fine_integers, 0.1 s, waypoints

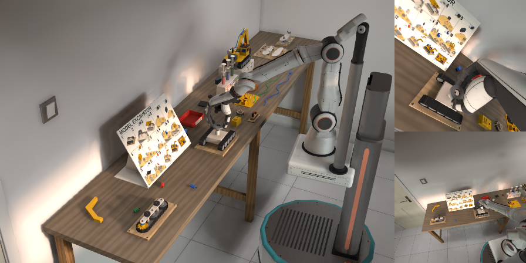R 562 127 119, 1 1 -100, 100 -9 0, 45, tips 21 30 177, 34 97 178, 9 97 178, -15 61 79, -31 60 72. Base. Camera -154 2231 1447, 31 -79 -53, -93 -37 0
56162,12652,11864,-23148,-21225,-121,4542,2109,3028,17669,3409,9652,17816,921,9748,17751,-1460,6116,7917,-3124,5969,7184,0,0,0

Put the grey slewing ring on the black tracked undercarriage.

56275,12911,10864,-23107,-21289,-108,3130,2195,4072,17552,3268,9165,17700,897,9266,17622,-1497,6167,7884,-3057,5960,7179,1,-1,0
